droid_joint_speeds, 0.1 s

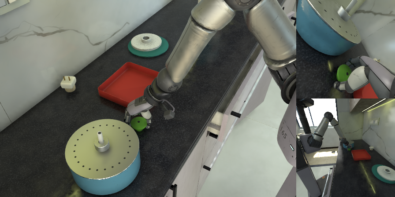R joints 146 -2 -8 125 -18 15 21, 478 -193 845, -1 0 -100, 99 -10 -1, 33, tips 13 11 105, 20 59 106, 6 54 105, -9 36 48. Torso joints 690. Base. Camera 467 378 1492, -3 -73 -68, -100 7 -3

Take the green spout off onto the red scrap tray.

[0.02, 0.00, 0.00, 0.01, 0.00, -0.01, 0.00, 0.62, -0.005, -0.035, 0.005, 0.000, 0.019, 0.004, 0.000, 0.015, 0.005, 0.000, 0.000, -0.009, 0.000, 0.000, 0.000, 0.00]
